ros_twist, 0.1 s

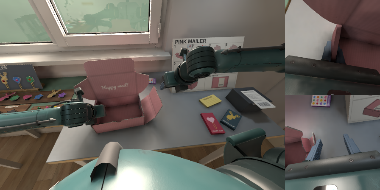R 414 -229 139, 56 -4 -83, -6 -100 1, 60. L 442 116 27, 61 -3 -79, -5 -100 0, 9. Base. Head -15 45. Camera 107 -21 430, 68 -18 -71, -26 -97 0

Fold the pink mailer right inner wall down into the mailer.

right_twist: {linear: {x: 0.004, y: 0.060, z: -0.117}, angular: {x: 0.00, y: 0.00, z: 0.00}}
right_gripper: {position: 0.060}
left_twist: {linear: {x: 0.000, y: 0.000, z: 0.000}, angular: {x: 0.00, y: 0.00, z: 0.00}}
left_gripper: {position: 0.006}
cmd_vel: {linear: {x: 0.000, y: 0.000}, angular: {z: 0.00}}
head: {pan: 0.00, tilt: 0.00}
